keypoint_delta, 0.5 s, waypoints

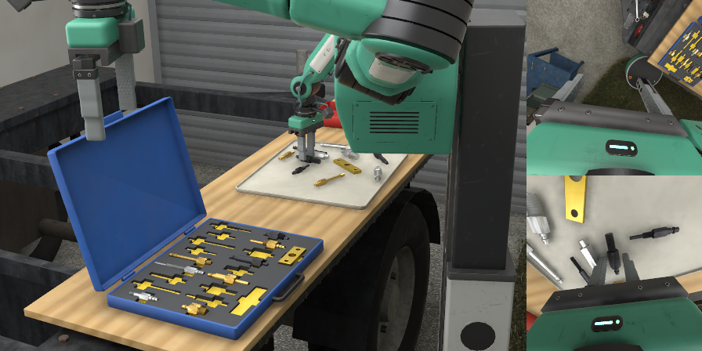R 99 798 2181, 0 100 0, -63 0 -78, 31. L -193 276 918, 0 100 0, 15 0 99, 110. Base. Camera 827, -1 37 93, 100 4 0

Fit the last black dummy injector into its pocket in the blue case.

R500507499481501477520501525 L500500500500500500501500500 B500500500
